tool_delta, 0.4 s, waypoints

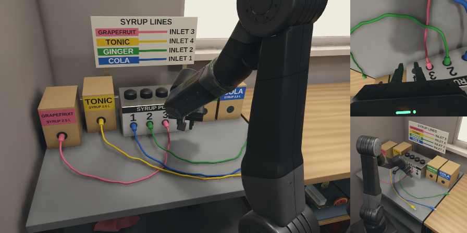R 58 488 772, 4 88 47, -100 0 9, 28. Camera 575, 2 51 86, 100 -5 0

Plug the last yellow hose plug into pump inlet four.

R539414480524500545500
